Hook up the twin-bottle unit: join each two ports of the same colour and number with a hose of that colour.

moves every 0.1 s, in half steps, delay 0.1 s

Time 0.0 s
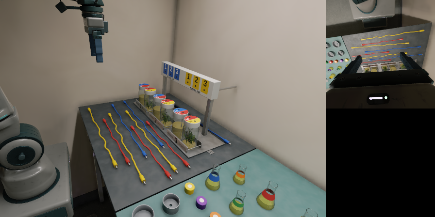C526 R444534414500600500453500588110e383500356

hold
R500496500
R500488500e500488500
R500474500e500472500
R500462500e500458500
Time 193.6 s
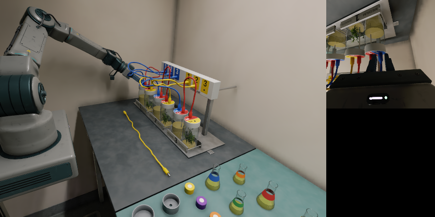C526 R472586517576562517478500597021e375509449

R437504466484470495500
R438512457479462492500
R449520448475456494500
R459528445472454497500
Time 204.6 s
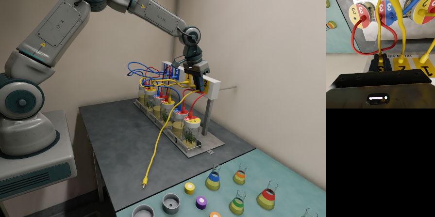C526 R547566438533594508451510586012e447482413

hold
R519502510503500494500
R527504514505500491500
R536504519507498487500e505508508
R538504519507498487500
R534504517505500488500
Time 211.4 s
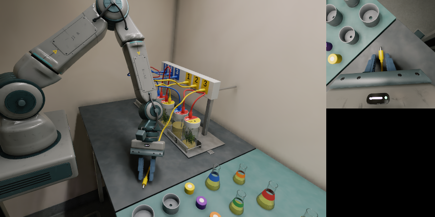C526 R494623361498586450401506514026e461496417

hold
R500500500502500500474
hold
hold
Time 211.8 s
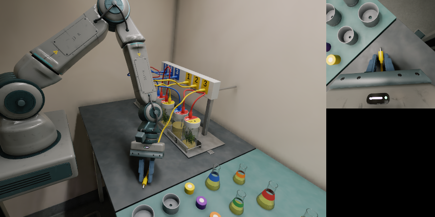C526 R494623361499587450401506514013e461496416

hold
hold
hold
R502484500
R504468504504502498500
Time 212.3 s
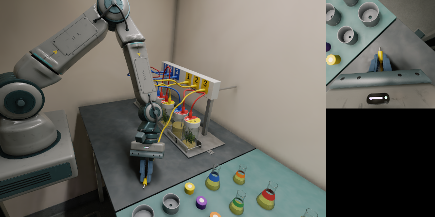C526 R494623361499587450401506514012e461496416

R513454513514504495500
R522448524524508494500
R533442533533510491500
R540436541543512488500
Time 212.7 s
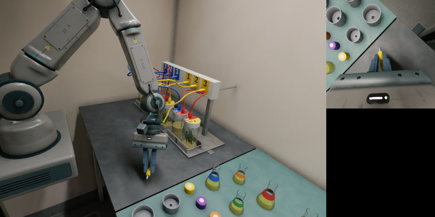C526 R497614364500592460402508518012e457486408

R542432544549514484500
R544432546551516483500
R545434548553516481500e461458401
R547436550554516479500e464468413
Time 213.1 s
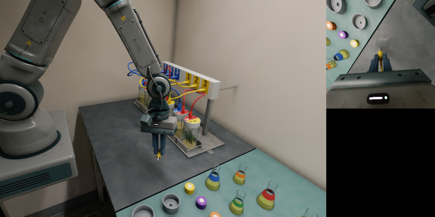C526 R506600373508599492406510531012e450472385

R547438552554514479500e471478420
R549442554552514477500
R554446559552516477500
R558452563552516477500
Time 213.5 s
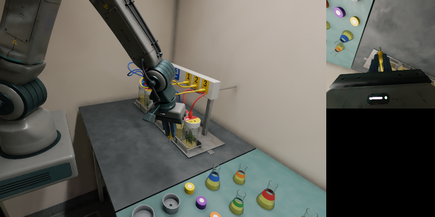C526 R517586386526592530412510546012e443467366

R562458567552514477500
R566464568552514475500
R566472568548512478500
R564480567544512480500
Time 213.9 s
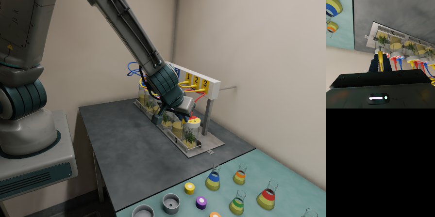C526 R529578399543571555418506557012e447471353

R556492559537510483500
R544500546531508485500
R529510530521504490500
R516516517514502495500
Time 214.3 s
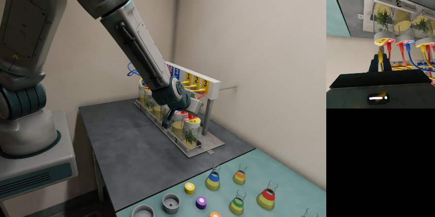C526 R538577408552554566421501562012e455477347

R505514508
hold
hold
hold
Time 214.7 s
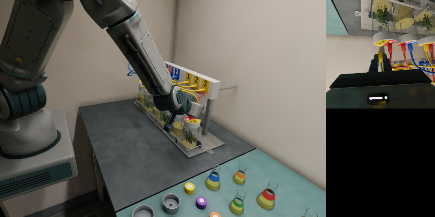C526 R540579410553551568422500562012e459481346

R500500500
hold
R500500500
R500506500
R500512502498500498500
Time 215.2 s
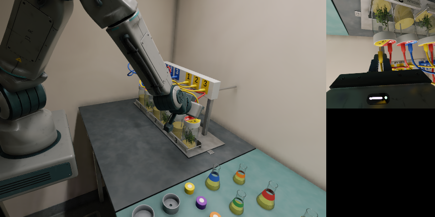C526 R540579410553551568422500562012e459481346

R500514502
R500516500498500500500
R498518500
R500520500498500502500
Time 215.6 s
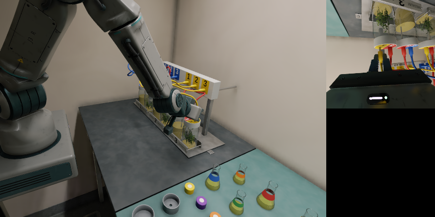C526 R540582410554551567422501562012e461482346

R502524500
R502526500496502504500
hold
hold
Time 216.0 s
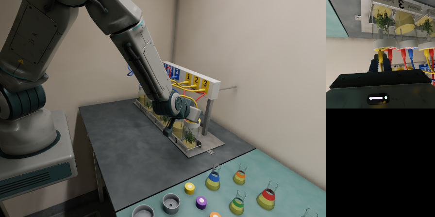C526 R539584410554551567422501562012e462483347

R502520500
hold
R502522500494500505500
R502532500493500507500
R504542502489500509500
R504544502
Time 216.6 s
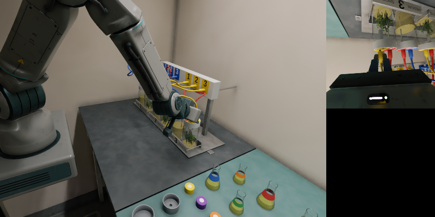C526 R539584410554551567422501562012e463483347

R504544502491502511500
hold
hold
R504536502491500509500
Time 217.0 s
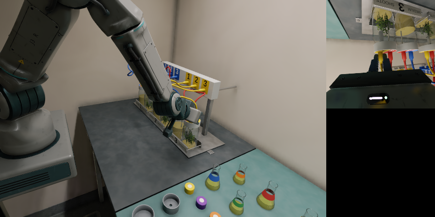C526 R539585410553553566422501562012e463484347

hold
hold
R502522500496500504500
R502510500502500500500
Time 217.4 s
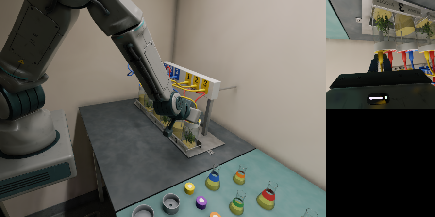C526 R539585410553553566422501562012e463484347

R502502498502502500500
R502494500502502498500
R502494500502500498500
hold
